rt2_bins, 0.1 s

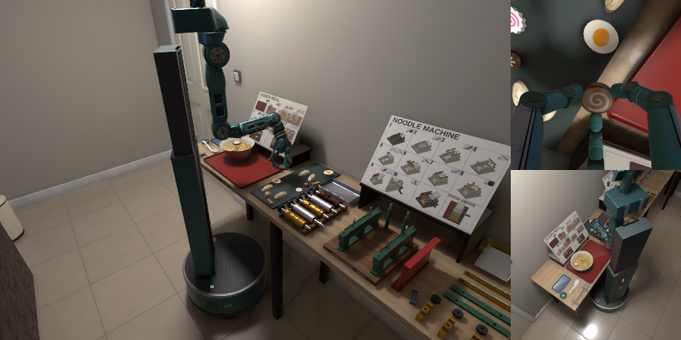R 365 -27 83, 1 1 -100, -48 88 1, 42, tips 0 -28 153, 27 15 152, -25 15 153. Base. Camera 97 -1342 836, 8 86 -50, 99 -12 -5

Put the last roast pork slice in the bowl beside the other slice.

0 116 142 133 130 128 140 208 128 128 128 128 128 128 128 128 128 128 128 128
